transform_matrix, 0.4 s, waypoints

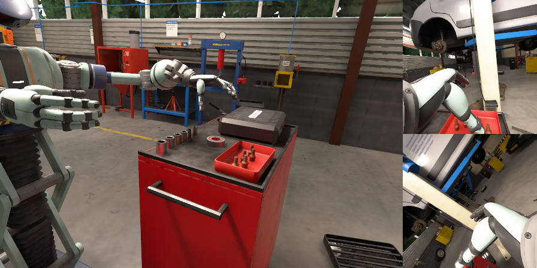R 573 -138 1249, 52 86 -3, 85 -52 -5, 96, tips 15 -12 123, 21 106 124, 4 106 125, -13 107 122. L 698 281 1198, 57 -36 -74, -82 -33 -47, 96, tips 15 12 123, 21 -106 124, 4 -106 125, -13 -107 122. Camera 952 -461 1343, -36 88 -32, 92 40 6
right matrix: 0.060 0.854 0.518 0.573 -0.003 -0.518 0.855 -0.138 0.998 -0.053 -0.028 1.249; gripper: 0.096; thumb: 0.015 -0.012 0.123; index: 0.021 0.106 0.124; middle: 0.004 0.106 0.125; ring: -0.013 0.107 0.122
left matrix: 0.070 -0.819 0.570 0.698 -0.875 -0.325 -0.359 0.281 0.479 -0.473 -0.739 1.198; gripper: 0.096; thumb: 0.015 0.012 0.123; index: 0.021 -0.106 0.124; middle: 0.004 -0.106 0.125; ring: -0.013 -0.107 0.122

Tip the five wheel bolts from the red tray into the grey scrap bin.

right matrix: 0.059 0.854 0.517 0.573 -0.003 -0.518 0.855 -0.138 0.998 -0.052 -0.028 1.249
left matrix: -0.068 -0.835 0.546 0.737 -0.997 0.047 -0.053 0.307 0.019 -0.548 -0.836 1.119
